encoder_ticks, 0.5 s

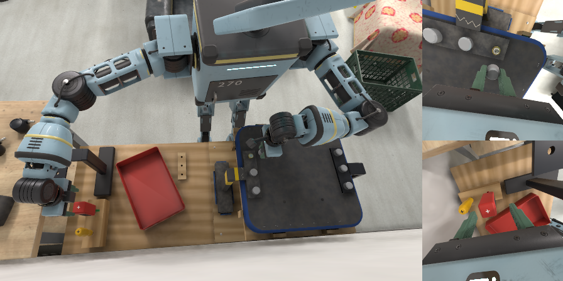R joints 91 77 -80 64 89 -86 -96, 423 -667 979, 0 0 -100, -99 12 0, 72. L joints 99 22 -83 117 88 -96 -2, 355 39 1030, 1 0 -100, -99 11 -1, 27. Torso joints 488. Base. Camera 617 -271 1836, -38 14 -91, 17 98 7
3084,2922,1140,2777,3057,1068,956,72,3179,2295,1102,3374,3044,952,2027,27,488,0,0,2048

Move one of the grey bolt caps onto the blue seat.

3082,2921,1139,2774,3058,1069,955,72,3148,2447,1078,3439,3010,983,1941,0,488,0,0,2048
